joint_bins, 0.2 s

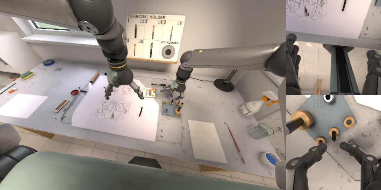R joints 109 21 -127 86 -61 19 99, 591 -159 106, 0 0 -100, 56 83 0, 23, tips 0 -21 145, 23 102 129, 0 20 146, -23 103 129. L joints 142 32 -112 128 -69 38 -86, 392 126 322, 0 0 -100, 0 -100 0, 126, tips 0 76 145, 23 -74 147, 0 -74 147, -23 -74 147. Torso joints 688. Base. Camera 131 10 650, 63 8 -77, 13 -99 0

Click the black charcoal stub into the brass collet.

126 127 128 127 129 127 128 47 128 128 128 128 128 128 128 128 128 128 128 128 128 128 128 128 128 128 128 255 128 128 128 128 128 128 128 128 128 128 128 128 128 128 128 128
